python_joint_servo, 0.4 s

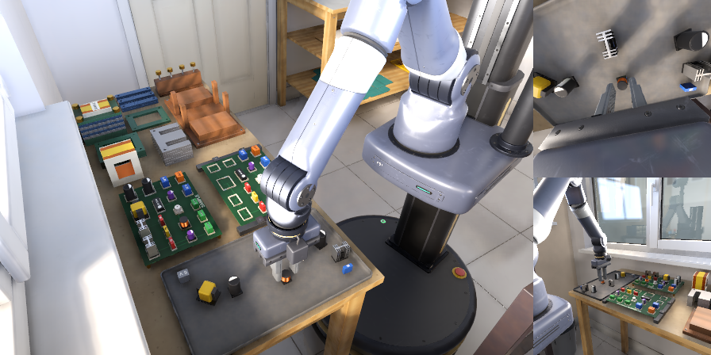R joints -3 52 87 0 41 105, 530 23 36, 1 0 -100, -98 21 -1, 27. Torso joints 487. Base. Camera 832 337 655, -48 -58 -66, -76 65 -2
arm.servo_j([-0.049, 0.903, 1.511, -0.005, 0.719, 1.831])
arm.gripper.move(0.027)
torso.move(0.487)
base.move(0.000, 0.000, 0.000)

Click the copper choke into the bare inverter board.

arm.servo_j([-0.050, 0.935, 1.506, -0.006, 0.693, 1.833])
arm.gripper.move(0.000)
